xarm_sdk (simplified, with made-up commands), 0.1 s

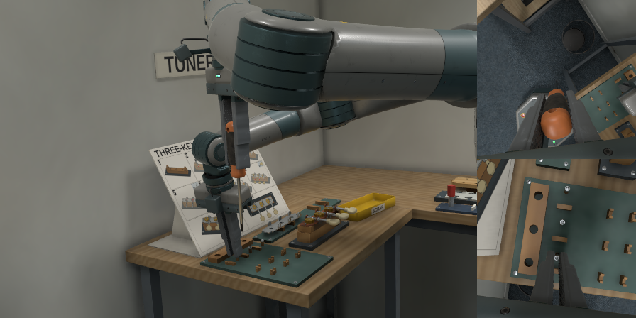R 639 139 37, -3 -22 -98, -99 14 0, 8. L 502 350 300, -1 0 -100, 80 -59 0, 33. Base. Camera 66 1153 475, 47 -86 -19, -88 -46 -6
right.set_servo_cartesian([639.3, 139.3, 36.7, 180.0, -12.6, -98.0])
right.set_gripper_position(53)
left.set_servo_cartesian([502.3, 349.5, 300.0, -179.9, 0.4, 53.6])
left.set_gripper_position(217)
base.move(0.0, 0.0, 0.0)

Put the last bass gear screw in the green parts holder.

right.set_servo_cartesian([638.6, 140.2, 34.5, 179.9, -9.2, -98.0])
right.set_gripper_position(0)
left.set_servo_cartesian([502.4, 349.9, 300.0, -179.9, 0.4, 53.6])
left.set_gripper_position(152)
base.move(0.1, -0.1, 0.0)
